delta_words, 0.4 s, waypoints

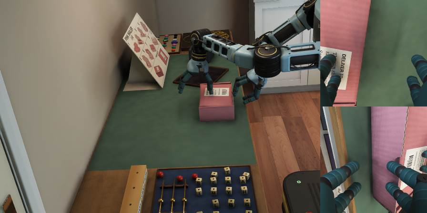R 244 799 1547, -67 74 7, -74 -67 8, 39, tips 19 -28 131, 19 27 131, -19 27 131, -19 -28 131. L 61 751 1554, -17 98 -1, -98 -18 -7, 110, tips 19 63 131, 19 -63 131, -19 -61 131, -19 62 131. Base. Camera 1640, -5 46 88, 99 11 0

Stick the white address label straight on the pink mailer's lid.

R left 1 tipaway 0 open 2t500501499i500502500m500502501r500500499 L right 33 down 4 away 5 cw 9 tipleft 1 open 1t500500500i500500500m500498500r500500500 B500500500
